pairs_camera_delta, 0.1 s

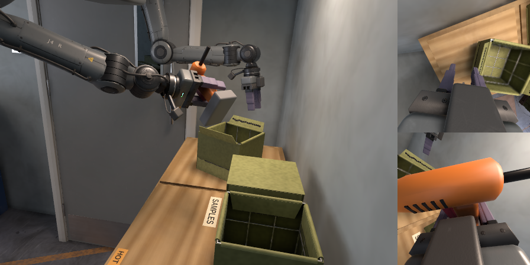R 48 -109 810, 90 9 43, 38 -65 -65, 55. L 226 -106 1158, 12 97 19, -64 22 -74, 40. Base. Camera 506, 5 -94 -33

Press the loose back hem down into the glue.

R: position x=-1 y=+1 z=-2 rotation rx=+0.2 ry=+0.4 rz=+0.4 grip=-1 | L: position x=+0 y=+3 z=+1
